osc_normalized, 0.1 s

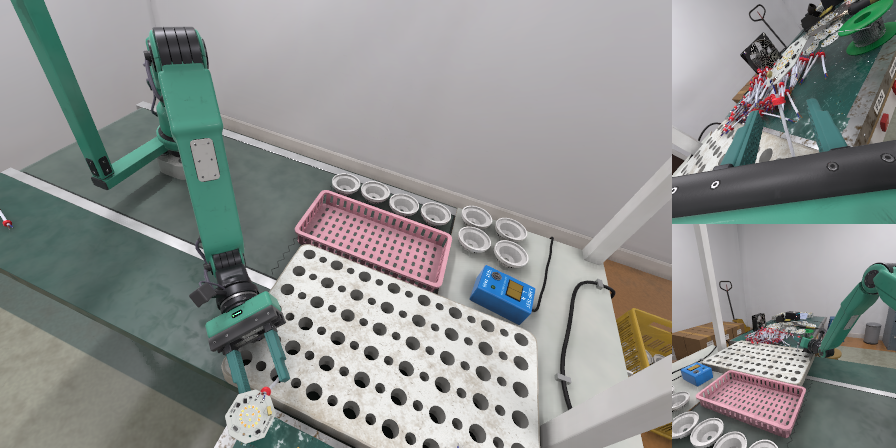R 516 -469 73, 74 -67 -10, -64 -64 -42, 50. Camera 628 -630 599, -19 69 -70, 92 38 12

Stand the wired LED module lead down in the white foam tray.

[-0.067, 0.063, 0.050, 0.040, 0.044, 0.000, 0.10]
